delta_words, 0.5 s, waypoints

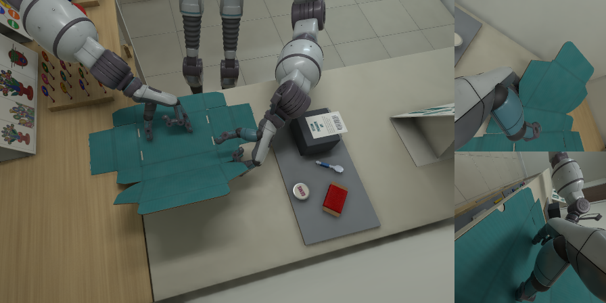R -155 794 417, 17 76 -62, 97 -1 24, 78, tips 20 -10 151, 22 121 155, 9 55 93. L 18 736 310, -94 34 -9, -22 -38 90, 44, tips 22 -14 150, 21 -101 151, 9 -55 94. Base. Camera 1633, 4 92 40, 100 -4 0

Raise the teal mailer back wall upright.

R left 1 down 11 tipaway 1 ccw 1 close 15t506502501i506495501m500500501 L left 16 down 27 away 13 tipright 1 open 1t499501500i500499500m500500499 B500500500
